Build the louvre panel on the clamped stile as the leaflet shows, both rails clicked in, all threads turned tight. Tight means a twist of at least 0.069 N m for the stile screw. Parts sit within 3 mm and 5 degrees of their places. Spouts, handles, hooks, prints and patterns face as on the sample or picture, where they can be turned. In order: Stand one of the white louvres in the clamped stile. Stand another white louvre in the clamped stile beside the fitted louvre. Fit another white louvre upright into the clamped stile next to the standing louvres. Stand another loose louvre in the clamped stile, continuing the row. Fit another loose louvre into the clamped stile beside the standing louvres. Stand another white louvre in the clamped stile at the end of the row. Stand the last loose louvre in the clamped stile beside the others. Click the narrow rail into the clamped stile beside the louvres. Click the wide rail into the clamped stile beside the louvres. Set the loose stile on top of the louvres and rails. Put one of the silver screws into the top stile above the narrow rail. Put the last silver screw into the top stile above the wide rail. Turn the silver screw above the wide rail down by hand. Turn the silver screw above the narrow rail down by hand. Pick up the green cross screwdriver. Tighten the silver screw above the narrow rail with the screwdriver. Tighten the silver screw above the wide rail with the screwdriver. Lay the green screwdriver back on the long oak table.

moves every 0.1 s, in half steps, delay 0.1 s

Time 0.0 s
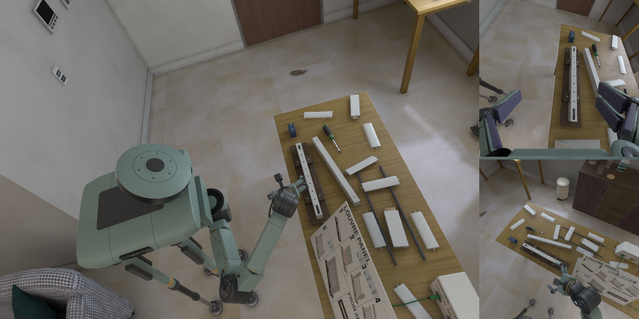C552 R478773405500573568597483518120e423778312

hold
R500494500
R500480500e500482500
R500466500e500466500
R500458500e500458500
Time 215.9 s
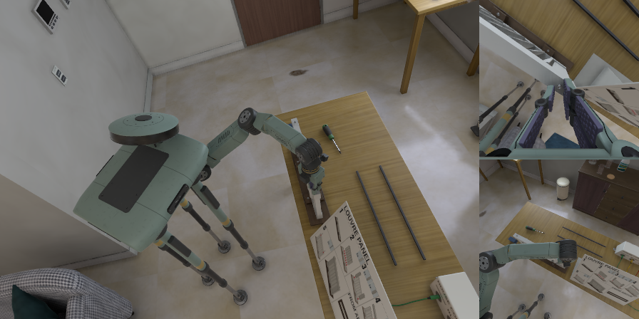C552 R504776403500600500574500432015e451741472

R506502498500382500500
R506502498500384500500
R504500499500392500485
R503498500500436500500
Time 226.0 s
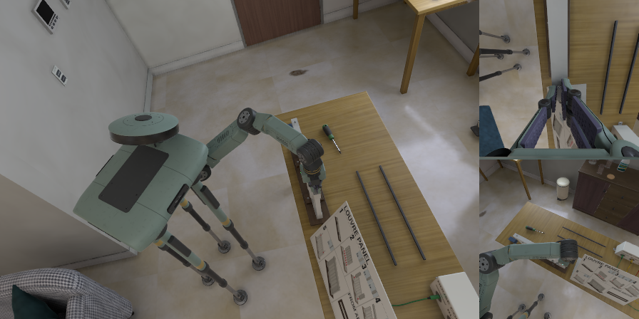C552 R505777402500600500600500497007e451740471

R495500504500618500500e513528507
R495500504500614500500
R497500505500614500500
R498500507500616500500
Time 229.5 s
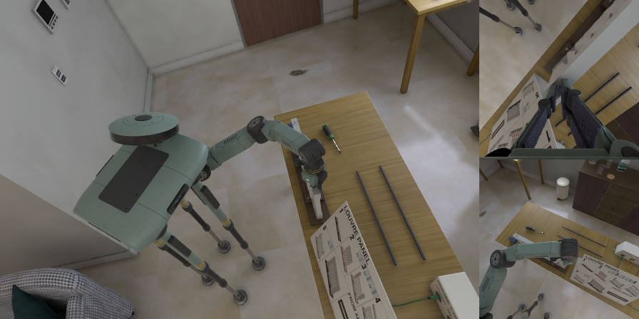C552 R506777403500600500565500576011e457753469

hold
R500502500500496500500
R501500502500460500500
R504496505500414500500
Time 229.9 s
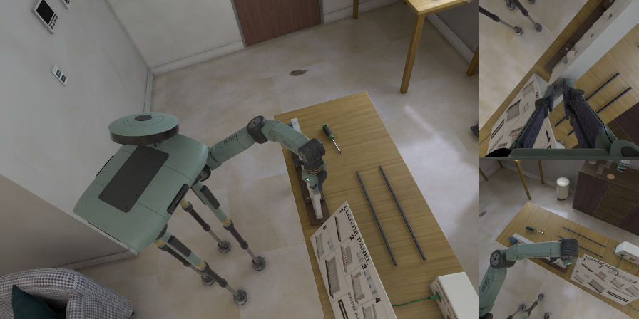C552 R506777403500600500562500579015e457753469

R505496506500390500500
R502498506500386500500
R499500506500384500500
R497500505500388500500
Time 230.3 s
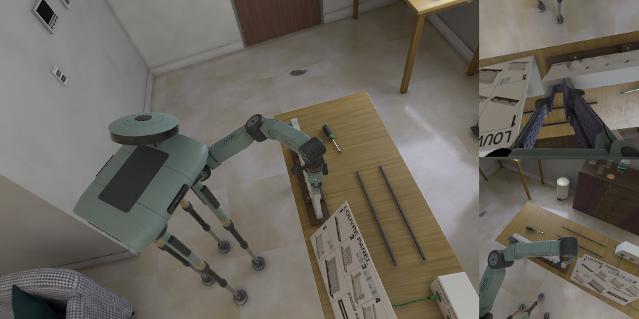C552 R506776404500600500494500600015e456750470

R497500505500386500500
R497500505500386500500
R495500504500388500500
R494500502500386500500
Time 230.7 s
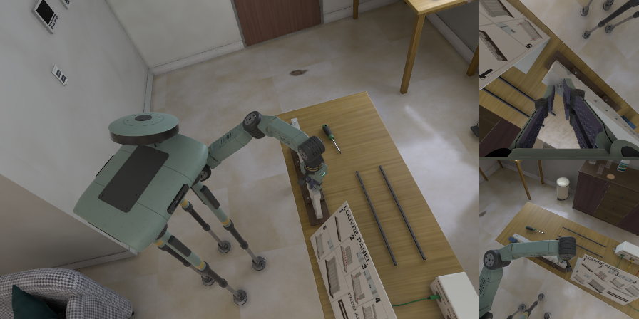C552 R506776405500600500414500552015e454746472

R493500501500384500500
R493498501500384500500
R494498499500384500500
R495500497500386500500
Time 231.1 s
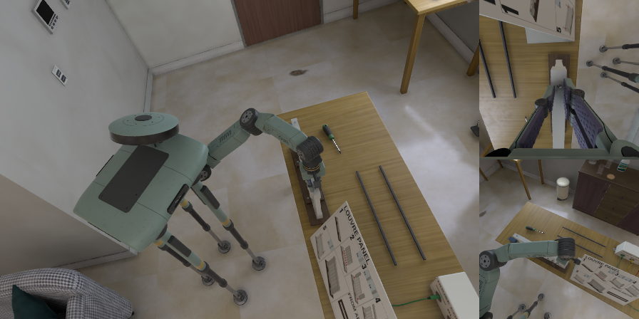C552 R504776405500600500403500478015e452743473

R496502495500388500500e497494500
R496502495500384500500e502502499
R498502494500384500500e500500497
R498502494500386500500e503504497
